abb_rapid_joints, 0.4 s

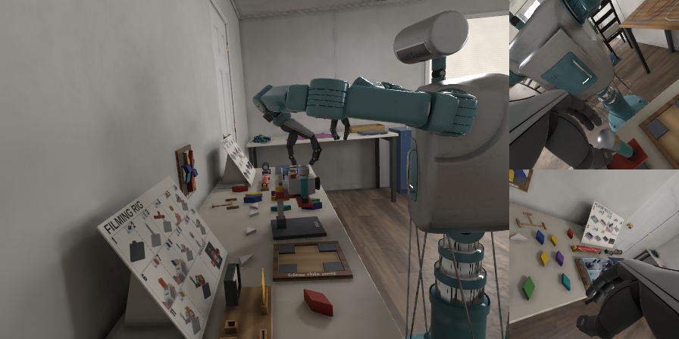R joints 119 63 -91 139 74 -106 105, 408 -278 286, 0 0 -100, 82 -57 0, 31, tips 15 24 124, 24 69 126, 7 70 125. L joints 111 29 -98 75 134 -105 -109, 461 165 266, 3 1 -100, 93 37 3, 39, tips 14 -20 124, 24 -72 125, 6 -77 126. Torso joints 293. Base. Camera 193 1166 454, 39 -90 -19, -92 -38 -8
T_ROB_R: MoveAbsJ [119.2,62.6,-91.4,138.7,73.9,-105.8,105.0], vmax, fine, tool0;
T_ROB_R: g_MoveTo 30.9;
T_ROB_R: Set_thumb [15.1,23.8,124.1];
T_ROB_R: Set_index [23.8,69.3,125.7];
T_ROB_R: Set_middle [6.6,70.1,125.4];
T_ROB_L: MoveAbsJ [110.8,29.3,-97.5,74.7,134.3,-104.8,-108.9], vmax, fine, tool0;
T_ROB_L: g_MoveTo 39.3;
T_ROB_L: Set_thumb [14.4,-20.2,124.4];
T_ROB_L: Set_index [23.9,-72.2,125.3];
T_ROB_L: Set_middle [6.2,-76.8,125.8];
Set_torso [292.9];
Set_base [0.0,0.0,0.0];

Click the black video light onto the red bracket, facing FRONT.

T_ROB_R: MoveAbsJ [119.2,62.7,-91.3,138.8,73.9,-105.8,104.9], vmax, fine, tool0;
T_ROB_R: g_MoveTo 31.2;
T_ROB_R: Set_thumb [14.4,23.8,124.1];
T_ROB_R: Set_index [23.8,69.3,125.6];
T_ROB_R: Set_middle [6.6,70.2,125.4];
T_ROB_L: MoveAbsJ [115.4,39.7,-100.6,84.8,138.5,-86.4,-83.3], vmax, fine, tool0;
T_ROB_L: g_MoveTo 48.5;
T_ROB_L: Set_thumb [15.3,-15.3,124.4];
T_ROB_L: Set_index [23.9,-78.4,125.3];
T_ROB_L: Set_middle [6.1,-79.5,125.7];
Set_base [0.2,0.1,0.0];
